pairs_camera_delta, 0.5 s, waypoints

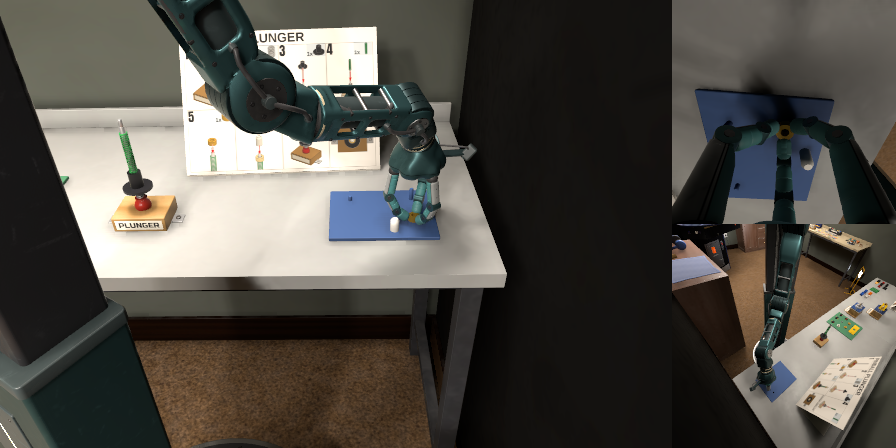R 144 -21 990, 3 82 58, -44 53 -73, 16, tips 0 -16 152, 15 9 152, -14 8 152. Base. Camera 585, -2 -81 -58

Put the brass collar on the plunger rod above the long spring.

position x=-64 y=-84 z=-37 rotation rx=+8.6 ry=-0.9 rz=-12.1 grip=-15 thumb thumb_x=+0 thumb_y=+8 thumb_z=-4 index index_x=-12 index_y=-7 index_z=-6 middle middle_x=+10 middle_y=-7 middle_z=-6 | base forward=+0 left=+0 turn_left=+0.0
